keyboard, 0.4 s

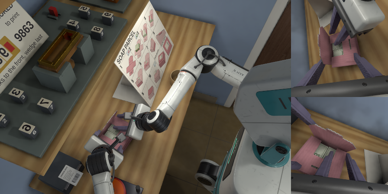R -119 924 475, -61 71 36, 29 -22 93, 41. L -149 901 381, -5 79 61, 80 39 -45, 93. Base. Camera 980, -1 84 55, 100 1 0

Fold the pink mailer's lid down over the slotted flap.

R> a4 r11 s14 k4 q13 l4 x16
